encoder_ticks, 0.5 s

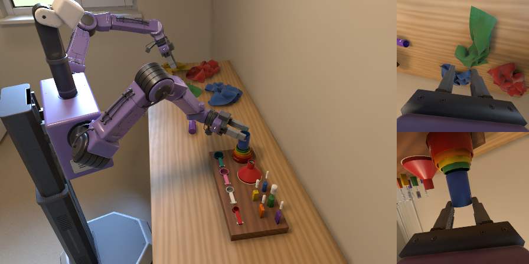R joints 137 7 23 105 38 91 -68, 617 -280 159, 65 -71 -26, 74 67 1, 44. L joints 151 41 11 82 -5 -67 -12, 595 374 178, 30 -30 -91, 45 88 -15, 37. Torso joints 691. Base. Camera 69 -991 844, 35 71 -61, 90 -45 0
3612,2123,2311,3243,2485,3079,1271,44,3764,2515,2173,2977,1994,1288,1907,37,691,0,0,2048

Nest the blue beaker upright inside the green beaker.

3565,2111,2301,3232,2463,3082,1310,34,3764,2514,2174,2977,1994,1288,1907,37,691,0,0,2048
